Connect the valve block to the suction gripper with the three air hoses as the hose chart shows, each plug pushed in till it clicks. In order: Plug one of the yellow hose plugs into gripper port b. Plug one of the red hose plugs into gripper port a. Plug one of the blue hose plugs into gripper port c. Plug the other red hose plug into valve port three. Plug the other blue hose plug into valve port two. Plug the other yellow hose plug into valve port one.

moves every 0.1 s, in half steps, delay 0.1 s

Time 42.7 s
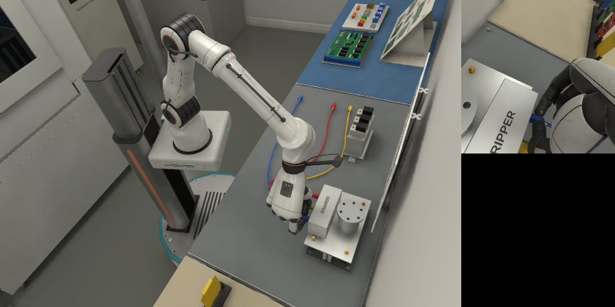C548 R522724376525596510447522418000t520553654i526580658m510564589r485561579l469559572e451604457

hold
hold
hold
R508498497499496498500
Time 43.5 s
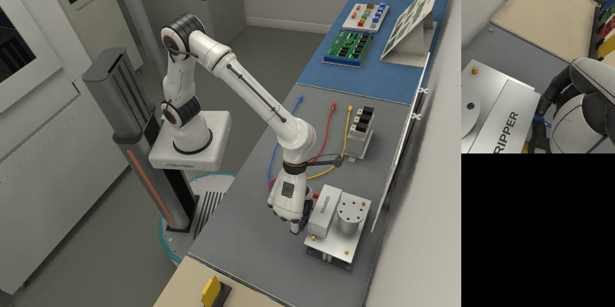C548 R523724375525596510448522418000t521552655i526580658m510564589r485561579l468559572e451605457

R497496502
R495496503499496498500
R493498505
hold
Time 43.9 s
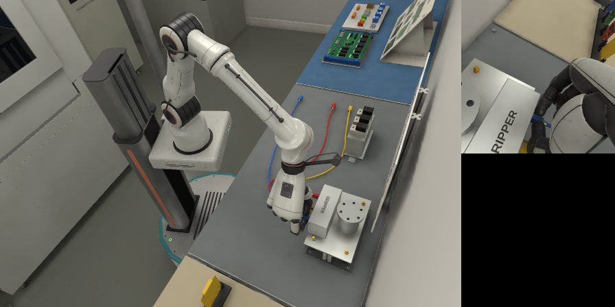C548 R523723376526596511450523416000t522552655i526580658m510564589r485561579l468559572e450604458

R495498503
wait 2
Rt502513494i502487493
R497498502t499500500i500499500
Rt500499500i500501500
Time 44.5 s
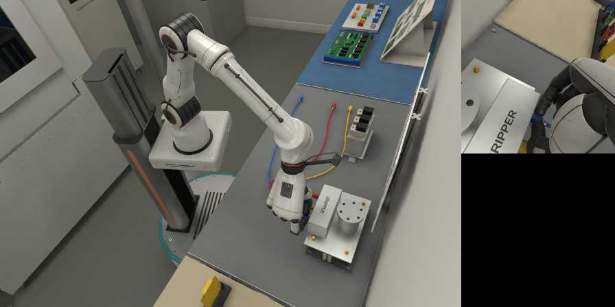C548 R523723375526596511450523416000t522552655i526580658m510564589r485561579l469559572e450604458

R497494502t500498500i500502500
R492480506t500498500i500502500
R488466511498498501500t500497500i500503500
R478460528496490498500t501492500i499508499m500499506r500500504l501498504
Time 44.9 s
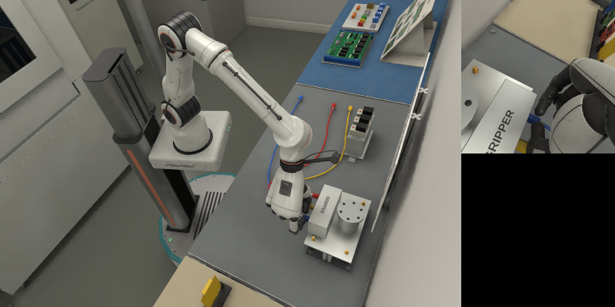C548 R521719377525596510451522416003t522549655i526583658m510564589r485561579l469559572e448603460

R472466551491480494500t502494500m500499508r500498505
R483476585485468489500m499500508r500497510l501497508
R502486615481458486500i499501499m499500508l500499505
R519496630482456488500m500499507r500500505l500500504
